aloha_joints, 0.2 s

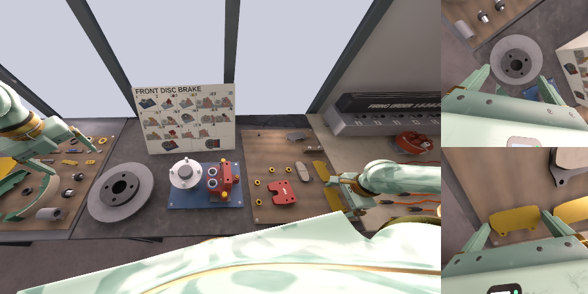R joints 57 99 -108 118 76 -47 -36, 191 -485 19, 0 1 -100, 98 -20 0, 110. L joints 117 66 -122 107 124 -93 100, 431 367 224, -1 0 -100, 57 -82 0, 100. Torso joints 396. Base. Head -12 54. Camera 118 -15 595, 57 -12 -81, -21 -98 0
[2.051, 1.152, -2.125, 1.869, 2.158, -1.618, 1.746, 0.91, 1.001, 1.732, -1.877, 2.059, 1.332, -0.820, -0.635, 1.00, 0.396, 0.000, 0.000, 0.000, -0.208, 0.943]

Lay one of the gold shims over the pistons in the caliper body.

[2.051, 1.152, -2.125, 1.870, 2.157, -1.618, 1.746, 0.91, 1.000, 1.730, -1.878, 2.055, 1.328, -0.815, -0.635, 1.00, 0.396, 0.000, 0.000, 0.000, -0.208, 0.943]
